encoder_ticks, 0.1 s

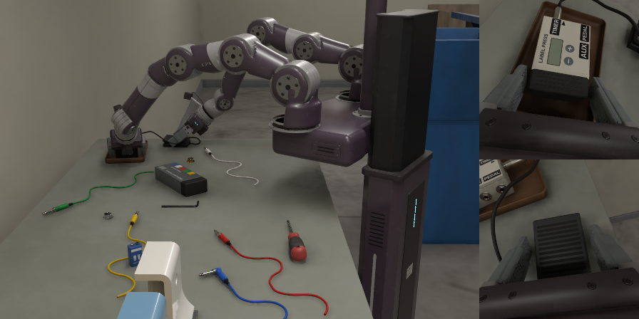R joints -9 77 -14 92 -36 -28 -161, 666 -33 24, 67 39 -63, 50 -87 0, 82. L joints 12 65 23 50 83 39 59, 688 178 29, 57 -52 -63, -67 -74 1, 86. Torso joints 693. Base. Camera -631 1404 577, 55 -77 -31, -82 -58 -1
1949,2919,1887,3097,1637,1724,217,82,2183,2792,2309,2619,2989,2495,2714,86,693,0,0,2048

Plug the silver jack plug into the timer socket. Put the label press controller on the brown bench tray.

1953,2862,1891,3152,1634,1721,216,82,2198,2722,2336,2671,2990,2503,2698,86,693,0,0,2048
